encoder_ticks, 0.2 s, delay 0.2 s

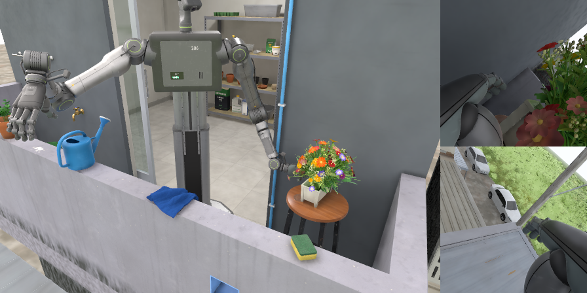R joints 38 54 98 51 -95 17, 688 -495 1258, 0 0 -100, 100 0 0, 114, tips 17 -44 126, 25 154 125, 5 155 126, -15 155 122, -37 150 98. L joints -16 21 51 71 53 64, 307 688 771, 94 32 -9, 32 -95 0, 114, tips 18 38 130, 25 -149 130, 5 -150 131, -15 -150 127, -36 -146 103. Torso joints 916. Camera 1701 44 1665, -90 7 -44, 8 100 0
2484,2662,3164,2625,965,2239,114,17,-44,126,25,154,125,5,155,126,-15,155,122,-37,150,98,1864,2281,2624,2861,2650,2779,114,18,38,130,25,-149,130,5,-150,131,-15,-150,127,-36,-146,103,916

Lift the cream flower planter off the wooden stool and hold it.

2485,2661,3163,2625,964,2238,114,17,-43,125,25,154,125,5,155,126,-15,155,122,-37,150,98,1911,2311,2517,2691,2649,2954,114,18,38,129,25,-149,130,5,-150,131,-15,-151,127,-36,-146,103,916
